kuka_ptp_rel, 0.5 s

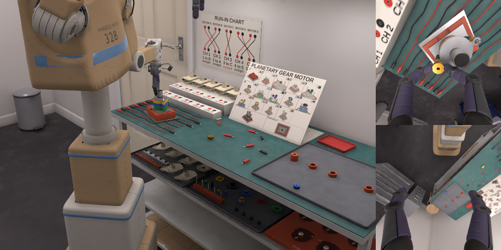R joints 153 -8 -141 68 -75 79 54, 385 -140 639, 0 0 -100, 0 100 0, 126, tips 0 -74 146, 0 74 147. L joints 1 13 76 84 16 -98 -1, 81 642 119, 0 0 -100, 2 -100 0, 20, tips 0 18 146, 0 -18 146. Torso joints 712. Base. Camera 520 -1330 809, -13 91 -40, 99 14 -1

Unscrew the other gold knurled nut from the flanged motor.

L: PTP_REL {A1 0.13, A2 -0.09, A3 0.82, A4 -0.05, A5 -3.20, A6 0.07, A7 -4.75}
L: GRIP(25.5)
L: SET_thumb({thumb_x 0.0, thumb_y 16.9, thumb_z 5.3})
L: SET_index({index_x 0.0, index_y -23.2, index_z 8.5})
